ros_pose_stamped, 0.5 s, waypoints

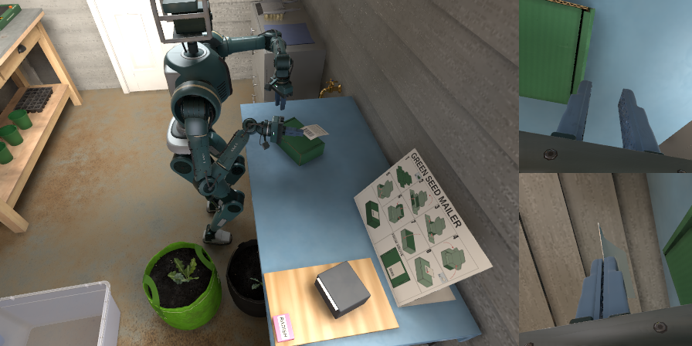R 450 -198 158, 99 -16 -3, -3 2 -100, 0. L 378 5 147, 0 0 -100, -53 85 0, 28. Base. Camera 273 -1117 975, 1 65 -76, 100 -1 0
right_pose: {position: {x: 0.4499, y: -0.1976, z: 0.1583}, orientation: {x: -0.462, y: 0.550, z: -0.529, w: 0.453}}
right_gripper: {position: 0.0003}
left_pose: {position: {x: 0.3783, y: 0.0048, z: 0.1467}, orientation: {x: 0.276, y: -0.961, z: 0.002, w: 0.000}}
left_gripper: {position: 0.0284}
base: {forward: 0.0000, left: 0.0000, turn_left: 0.000}

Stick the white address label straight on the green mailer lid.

right_pose: {position: {x: 0.4130, y: -0.1478, z: 0.1359}, orientation: {x: -0.450, y: 0.565, z: -0.534, w: 0.439}}
right_gripper: {position: 0.0000}
left_pose: {position: {x: 0.3783, y: 0.0048, z: 0.1468}, orientation: {x: 0.276, y: -0.961, z: 0.002, w: 0.000}}
base: {forward: 0.0000, left: 0.0001, turn_left: 0.000}
